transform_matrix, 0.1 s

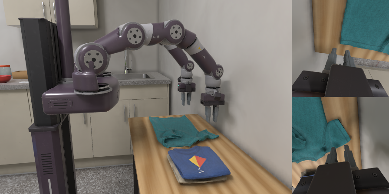R 574 -56 93, 2 0 -100, 100 -4 2, 23. L 550 235 95, 0 -1 -100, -100 3 0, 22. Base. Camera 149 -914 421, 13 96 -23, 99 -14 -1
right matrix: 0.036 0.999 0.016 0.574 0.999 -0.036 -0.002 -0.056 -0.001 0.016 -1.000 0.093; gripper: 0.023
left matrix: -0.031 -0.999 -0.004 0.550 -0.999 0.031 -0.006 0.235 0.006 0.004 -1.000 0.095; gripper: 0.022
base: 0.000 0.000 0.000

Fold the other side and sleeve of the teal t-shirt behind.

right matrix: 0.036 0.999 0.014 0.574 0.999 -0.036 -0.002 -0.056 -0.002 0.014 -1.000 0.092
left matrix: -0.032 -0.999 -0.006 0.550 -0.999 0.032 -0.008 0.235 0.008 0.005 -1.000 0.094
base: -0.001 0.000 0.000
